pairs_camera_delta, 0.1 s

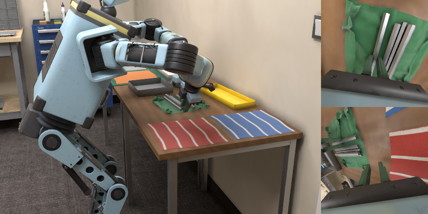R 105 0 1626, -20 63 75, 33 76 -56, 23. L 116 -38 1826, 0 94 33, -93 13 -36, 14. Base. Camera 1381, -1 -94 -34

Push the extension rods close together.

R: position x=+0 y=+0 z=+0 | L: position x=+0 y=-8 z=-2 rotation rx=-1.8 ry=-1.4 rz=+4.0 grip=-14
